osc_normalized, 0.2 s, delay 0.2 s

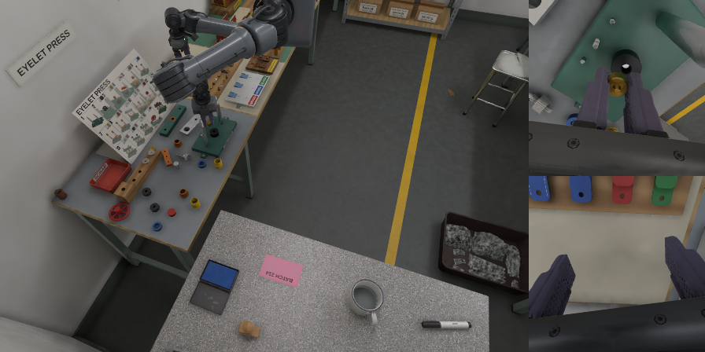R 516 -138 935, 0 0 -100, 0 100 0, 94. L 319 230 900, 0 0 -100, -96 -26 0, 20. Base. Camera -76 1171 1919, 10 -55 -83, -99 -12 -4

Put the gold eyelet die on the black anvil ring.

[0.000, 0.000, 0.000, 0.000, 0.000, 0.000, -1.00, -0.007, 0.003, -0.040, 0.000, 0.000, 0.000, 0.78, 0.000, 0.000, 0.000]
